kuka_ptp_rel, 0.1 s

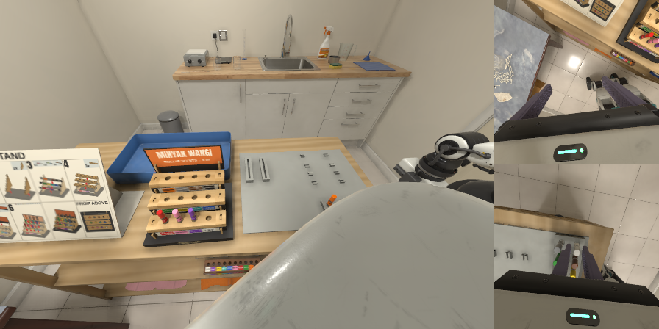R joints 84 136 -106 109 -92 69 -84, 77 -617 68, 0 0 -100, -83 55 0, 28. L joints 115 68 -87 111 -71 110 -133, 380 330 324, 0 0 -100, 0 -100 0, 128. Torso joints 392. Base. Head -37 45. Camera 135 -49 563, 56 -43 -71, -60 -80 0

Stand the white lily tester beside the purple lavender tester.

R: GRIP(0.0)
